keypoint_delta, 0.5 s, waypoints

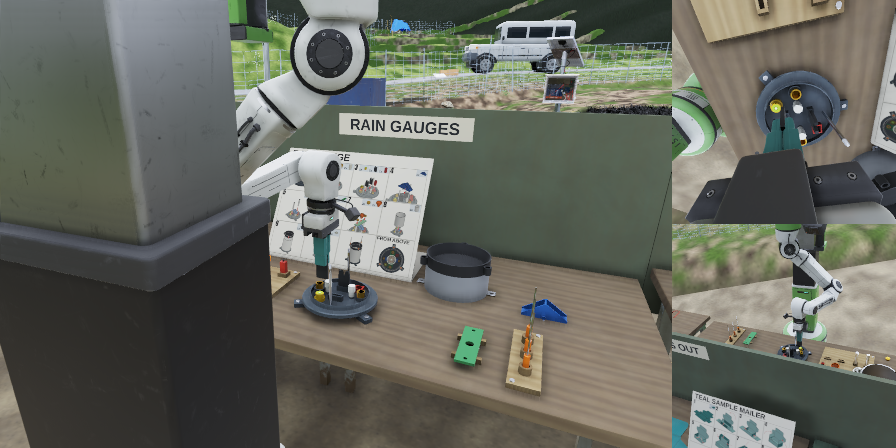R -34 433 991, 0 100 0, 42 0 91, 5. Base. Camera 548, 0 33 95, 100 0 0

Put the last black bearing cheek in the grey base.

R533520486502501504498501494 B500500500
